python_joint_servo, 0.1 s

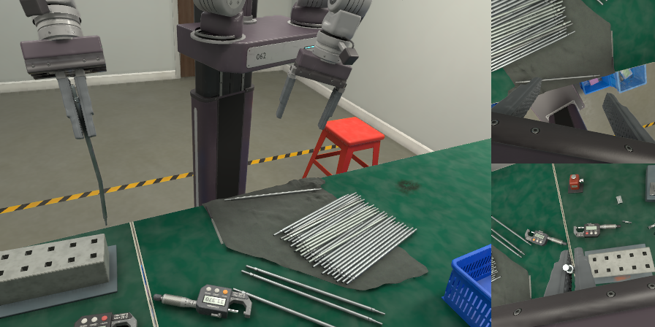R joints 79 39 95 46 43 -95, 272 -620 1086, 51 -11 -85, -29 -96 -5, 7. L joints -43 50 79 16 50 -8, 364 -172 1030, -12 -18 -98, -64 -74 21, 94. Torso joints 792. Camera 803 -750 1358, -61 57 -55, 65 76 6
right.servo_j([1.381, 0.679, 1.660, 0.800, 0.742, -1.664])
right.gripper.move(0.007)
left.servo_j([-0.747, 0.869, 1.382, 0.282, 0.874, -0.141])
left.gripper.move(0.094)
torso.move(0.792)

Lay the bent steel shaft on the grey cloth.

right.servo_j([1.325, 0.651, 1.745, 0.819, 0.785, -1.640])
right.gripper.move(0.000)
left.servo_j([-0.688, 0.894, 1.378, 0.410, 0.878, -0.412])
left.gripper.move(0.088)
